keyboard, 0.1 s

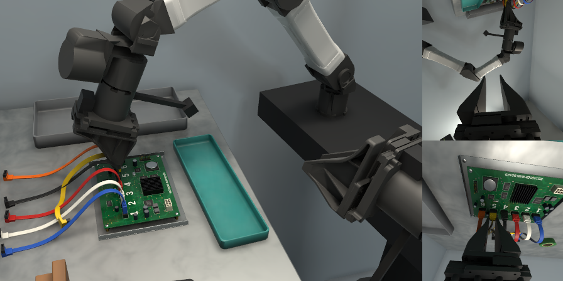R -145 502 665, -37 92 -10, 28 1 -96, 13. L 143 358 472, -60 -13 79, -77 -14 -62, 30. Camera 548, 2 56 83, 100 -3 0

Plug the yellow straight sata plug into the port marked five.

R> d1 r1 w1 x5
